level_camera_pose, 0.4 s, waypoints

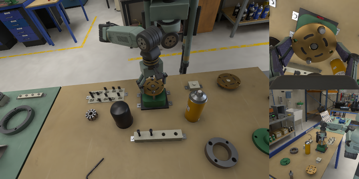R 14 493 440, 0 100 0, 95 0 32, 103. Base. Camera 600, -11 75 65, 99 15 0
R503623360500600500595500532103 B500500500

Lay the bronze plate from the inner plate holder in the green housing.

R503625360500600500595500532090
